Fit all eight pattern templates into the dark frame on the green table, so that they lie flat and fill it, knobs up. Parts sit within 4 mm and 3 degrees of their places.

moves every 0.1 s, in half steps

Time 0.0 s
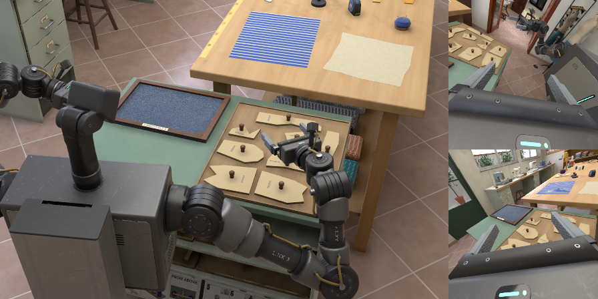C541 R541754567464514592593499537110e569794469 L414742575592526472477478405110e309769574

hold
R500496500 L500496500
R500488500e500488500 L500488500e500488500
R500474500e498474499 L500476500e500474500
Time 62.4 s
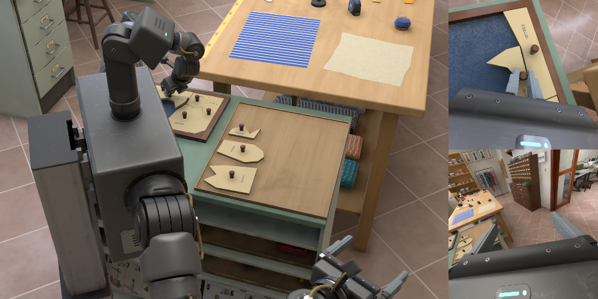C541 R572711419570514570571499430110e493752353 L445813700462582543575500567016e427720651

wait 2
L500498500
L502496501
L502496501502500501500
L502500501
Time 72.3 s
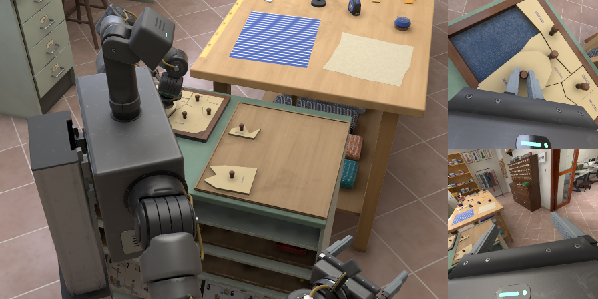C541 R572712419570514570571499430110e493752353 L439813679474579555590500544017e414714650

hold
L498500499
L498504499
L498508499502500501500
L500510500
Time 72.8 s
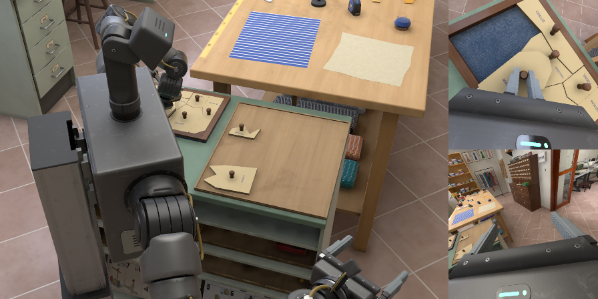C541 R572712419570514570571499430110e493752353 L439814679473579555590500544017e415715650

L500510500
L500510500
L500510500
L500508500
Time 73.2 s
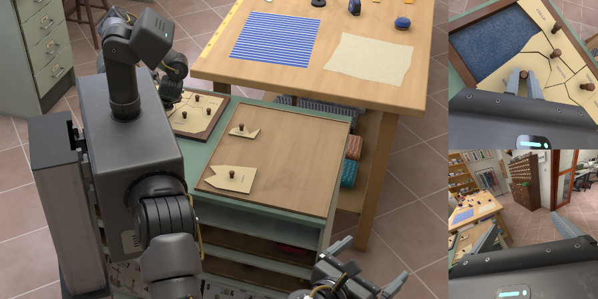C541 R572712419570514570571499430110e493752353 L439815679473579555590500544017e416716650

L500500500
L500500500498500499500
hold
hold
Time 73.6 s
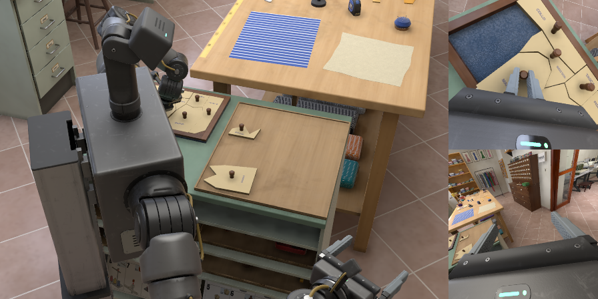C541 R572712419570514570571499430110e493752353 L439815679473579555590500544017e416716650

hold
hold
L500490500502500501500
L500480500504500500500
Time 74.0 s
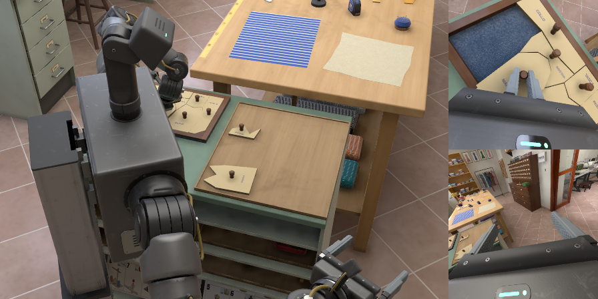C541 R572712419570514570571499430110e493752353 L439814679473578556590500544017e415716650

L500476500506498501500
L498482499508496502500
L500494500506498501500
L502504501
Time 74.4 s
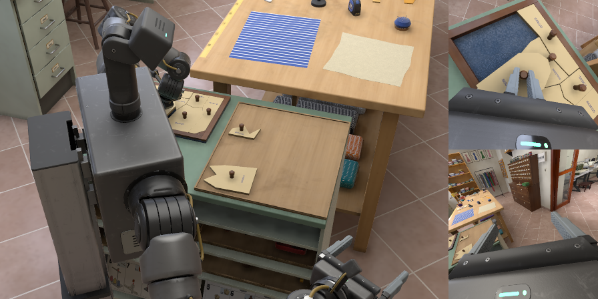C541 R572712419570514570571499430110e493752353 L439811679472576559589498545017e416716650

L500506500
L500504500
hold
hold
hold
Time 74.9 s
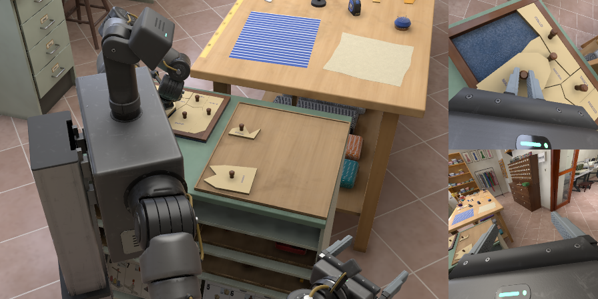C541 R572712419570514570571499430110e493752353 L439812679472576559589499545017e416716650

L500502500
L499506502503500499500
L499510502
L499510502
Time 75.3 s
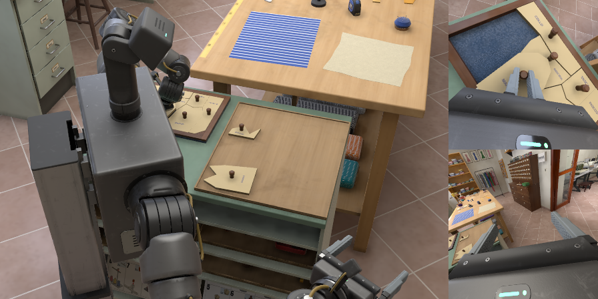C541 R572712419570514570571499430110e493752353 L439814679472575560589498545017e417717650

L498510499
L498510499
L500510500
L500508500
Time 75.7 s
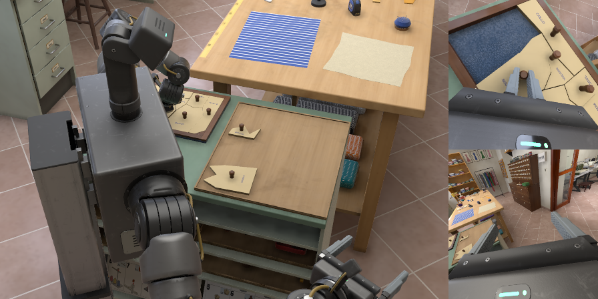C541 R572712419570514570571499430110e493752353 L439816679472575560589498545017e417718650

L501506498
hold
hold
L500500500
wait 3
L500500500500500500511
hold
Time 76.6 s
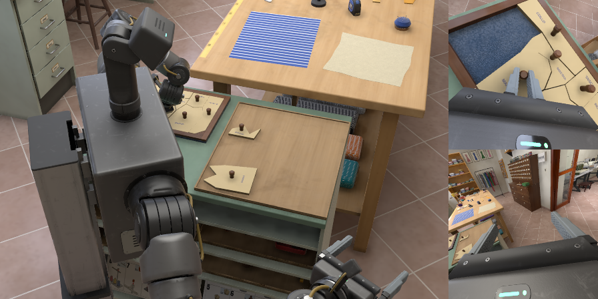C541 R572712419570514570571499430110e493752353 L439816679472575560589498545019e418719650

hold
hold
L500498500500500500514
L500490500
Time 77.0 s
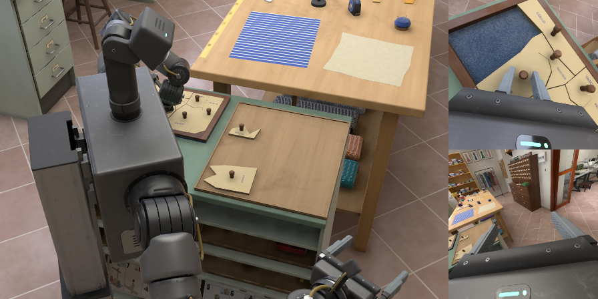C541 R572712419570514570571499430110e493752353 L439816679472575560589498545041e418719650

L502478501
L504458500
L509442500
L515452501500502500500
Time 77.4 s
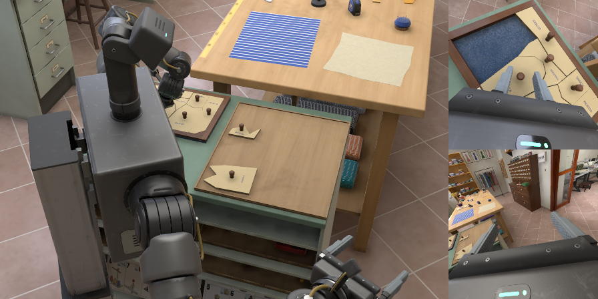C541 R572711419570514570571499430110e493752353 L440808679472575560589498545042e416715650

L521474502
L524488501500502500500
L527492500e523494508
L530492500498502499500e533484506
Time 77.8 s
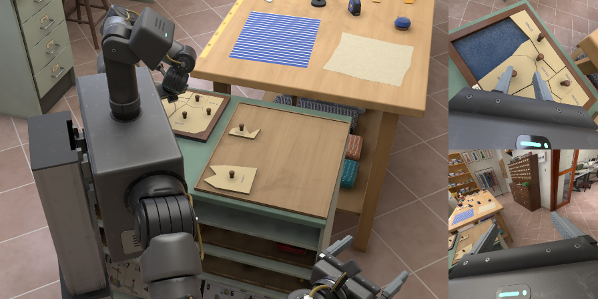C541 R572711419570514570571499430110e493752353 L444804679473575560590498543042e418714650

L549492501498504499500e553482507
L566494499e569492507
L581496493500506500500e581494504
L591500482499508502500e596490503
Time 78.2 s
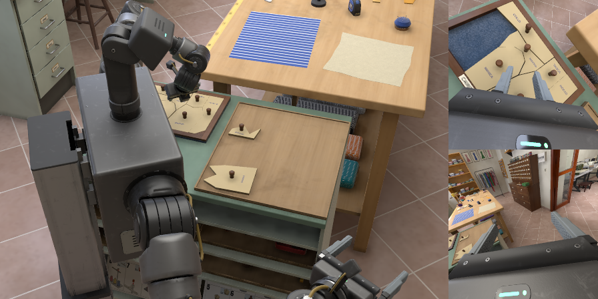C541 R572712419570514570571499430110e493752353 L457803679475576560591498541042e431712652

L598500472497508501500e606486497
L596498460498508499500e608488487
L589498447498510499500e608484480
L583500435497510501500e611484473
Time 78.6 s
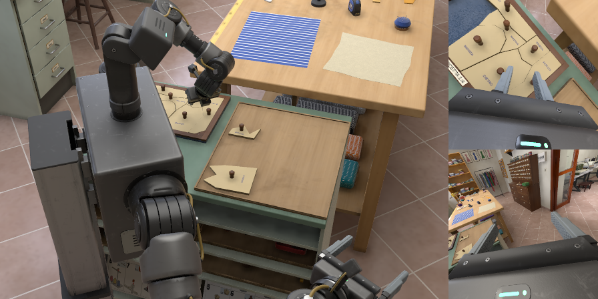C541 R572712419570514570571499430110e493752353 L477803671479577561594498535042e453709650

L579500426497508501500e614480467
Re500498500 L571500415497508501500e613482457
L564500403496510498500e619474445
L557500392498508499500e623476429
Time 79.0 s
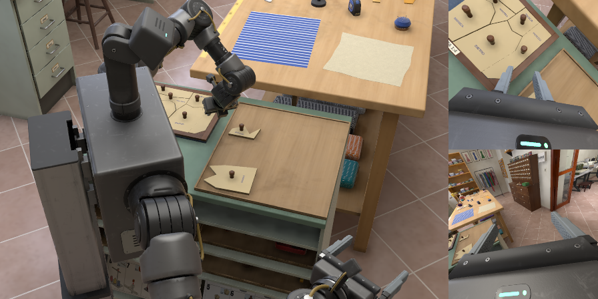C541 R572712419570514570571499430110e493752353 L492803653484578560596498528042e478705641

L550498382497508501500e628474411
L544500369497508501500e628476393
L537500361497508501500e619486380
L528502348497508501500e611496366
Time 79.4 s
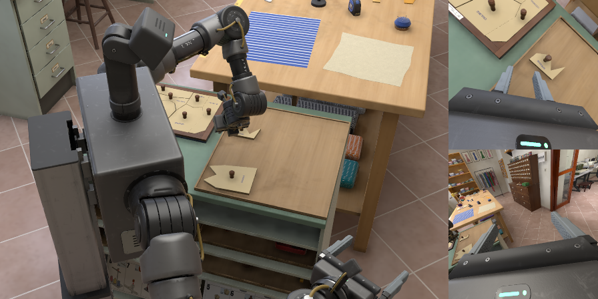C541 R572712419570514570571499430110e493751353 L502803626487579560597499522042e505700619

L523502340496508500500e602490344
L515504341497508501500e585502337
L509508353497506501500e561510354
L503516382496506503500e541508375
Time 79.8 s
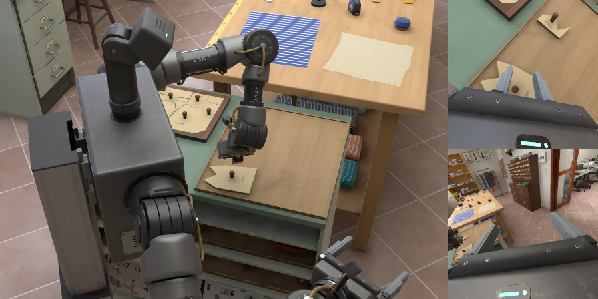C541 R572712419570514570571499430110e493751353 L506804594491579560599499517042e523701586

L501518420e524506407
L501520460e510516455
L501518485498500499500e503516486
L501510498
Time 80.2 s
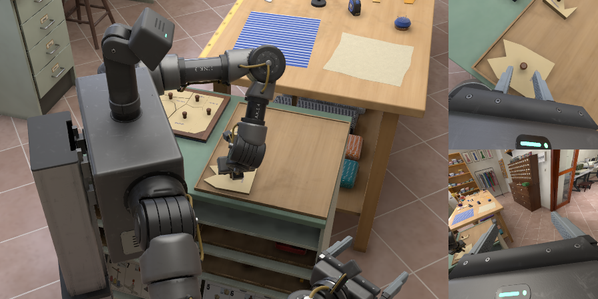C541 R572712419570514570571499430110e493752353 L506808583491580559599500515042e526704574

hold
L500500500
hold
hold
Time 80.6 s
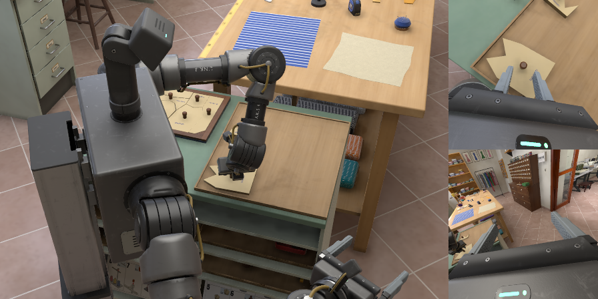C541 R572712419570514570571499430110e493752353 L506808583491580559599500515042e526704574

hold
L499506506
L498514512
L497528523
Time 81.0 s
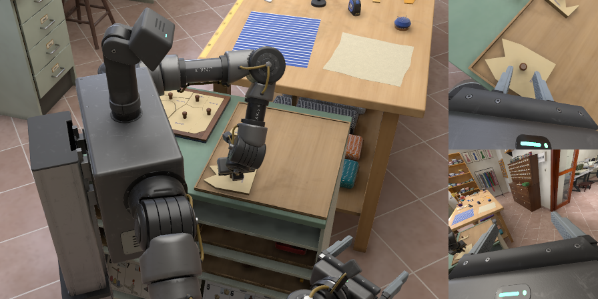C541 R572712419570514570571499430110e493752353 L506810584491580559599499515042e526705575

L495538531501500503490
L495534527
L496520516
L499508506
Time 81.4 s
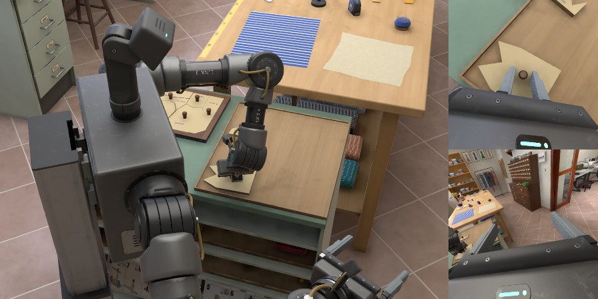C541 R572712419570514570571499430110e493752353 L505816589490580559599501515032e525711578

hold
hold
L500500500500500500468
hold
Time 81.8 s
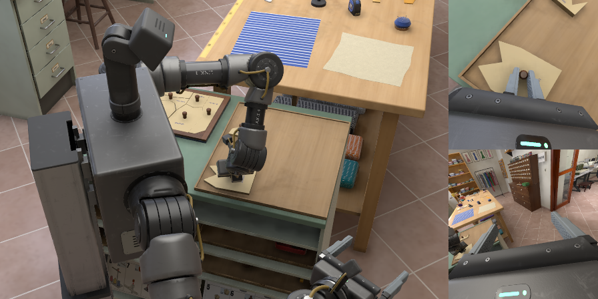C541 R572712419570514570571499430110e493752353 L505816589490580560599501515017e525711579

hold
hold
L500498500
L500486500
L500470500
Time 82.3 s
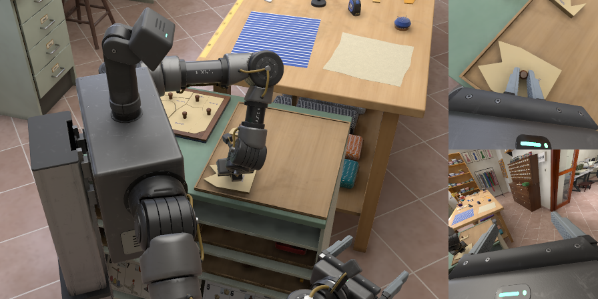C541 R572712419570514570571499430110e493752353 L505814589490580559599501515017e525710579

L500454500
L500448500
L500454500
L500470500500500500500
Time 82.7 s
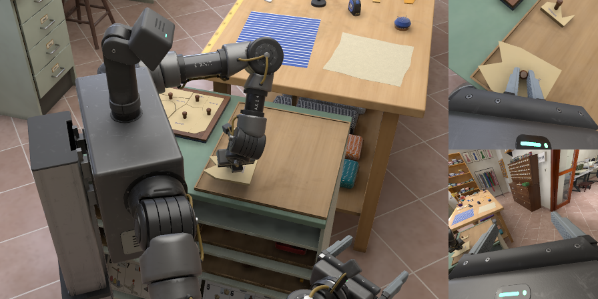C541 R572712419570514570571499430110e493752353 L505805589491580559599500515017e525701580

L499486502
hold
hold
hold
L499498506500502500500
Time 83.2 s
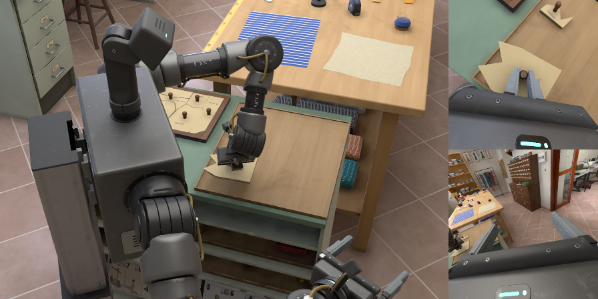C541 R572712419570514570571499430110e493752353 L505804589491580559599501515017e525699580

L495498518500504500500
L489500546500510500500
L482500577500516500500e477506574
L474500610500524500500e451522628
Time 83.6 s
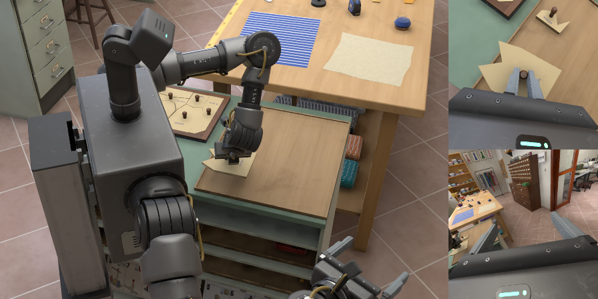C541 R572712419570514570571499430110e493752353 L504804598495580560600501508017e522700589

L465500635500532500500e418530669
L457500647498536499500e380524690
Re503500499 L453498642501536498500e345514683
L453496620501534498500e334504657
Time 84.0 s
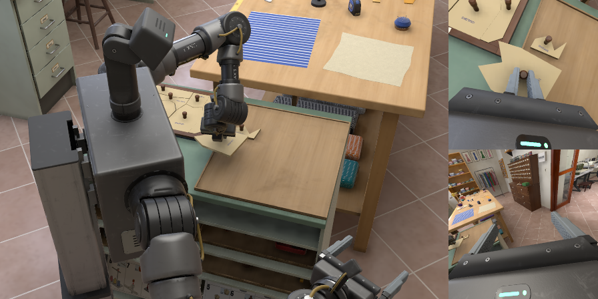C541 R572712419569514571571499430110e493752353 L495804627509581559599501484017e498705626

Re500498500 L462494593501528498500e330492621
L466498577501524498500
L470496570501522498500e289504584
L468502562500522500500e273524559
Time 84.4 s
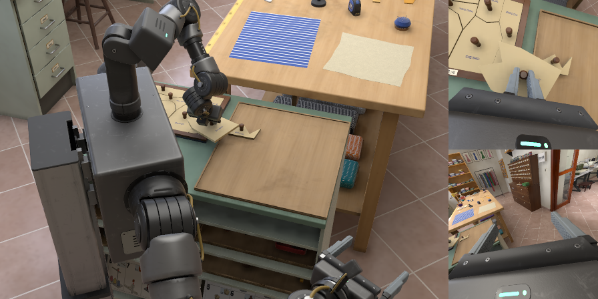C541 R572712419569514571571499430110e493752353 L488804645520580556594501466017e459704648

L469498556501520498500e273532532
L468496558501520498500e285530505
L464494560499524497500
L460494563499528497500
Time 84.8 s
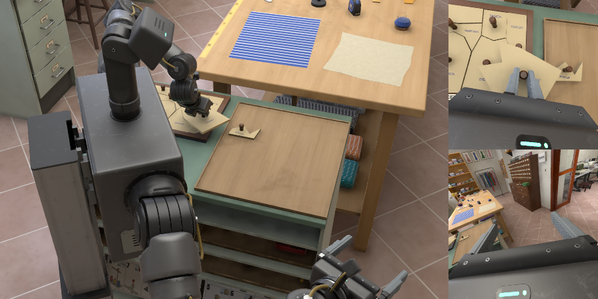C541 R572712419569514571571499430110e493752353 L480804657527581553588501452017e416710650

L454494566501530498500
L445496571501532498500
L434496574500536496500
L427496566500540496500e398500444
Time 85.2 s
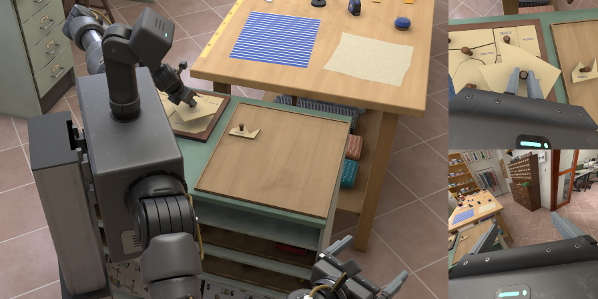C541 R572711419569514571571499430110e493752353 L468804671539580545575501434017e388710640

L424494559501540498500e419498451
L419496550501538498500e442494460
L418496541500538500500e456488468
L414498532500538500500
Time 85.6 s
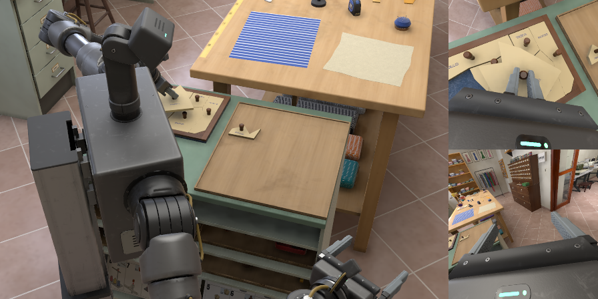C541 R572711419570514570571499430110e493752353 L451803682551580532553501415017e374709632

L411498523500538500500
L407500514500538500500
L404500506500536500500
L408502499500534500500
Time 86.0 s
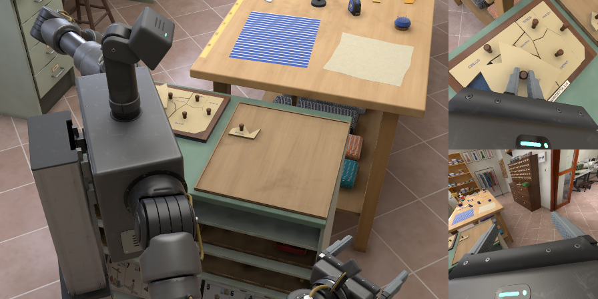C541 R572712419570514570571499430110e493752353 L431803685558580517528500404017e371705629

L416508492500532500500
L435520491500524500500e499512502
L455532492500516500500
L478538495500508500500
